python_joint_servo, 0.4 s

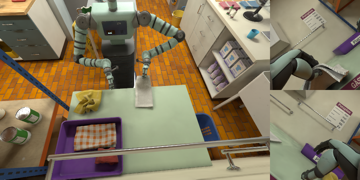R joints 32 28 -51 116 -14 -73 97, 513 -41 907, 68 21 -71, 72 0 69, 63, tips 12 1 105, 18 77 105, 3 77 105. L joints 49 74 -85 136 -20 -85 145, 452 202 926, 73 -20 -65, -66 1 -75, 2, tips 14 -32 104, 20 -46 105, 4 -47 104. Torso joints 241. Base. Camera 1023 79 1716, -50 5 -86, 8 100 1
right.servo_j([0.553, 0.488, -0.886, 2.018, -0.248, -1.275, 1.701])
right.gripper.move(0.063)
right.move_thumb(0.012, 0.001, 0.105)
right.move_index(0.018, 0.077, 0.105)
right.move_middle(0.003, 0.077, 0.105)
left.servo_j([0.848, 1.289, -1.479, 2.365, -0.348, -1.491, 2.525])
left.gripper.move(0.002)
left.move_thumb(0.014, -0.032, 0.104)
left.move_index(0.020, -0.046, 0.105)
left.move_middle(0.004, -0.047, 0.104)
torso.move(0.241)
base.move(0.000, 0.000, 0.000)

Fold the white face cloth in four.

right.move_thumb(0.012, 0.002, 0.105)
right.move_middle(0.003, 0.078, 0.105)
left.servo_j([0.935, 1.363, -1.443, 2.451, -0.122, -1.427, 2.440])
left.gripper.move(0.000)
left.move_thumb(0.017, -0.058, 0.091)
left.move_index(0.016, -0.029, 0.097)
left.move_middle(0.004, -0.039, 0.101)
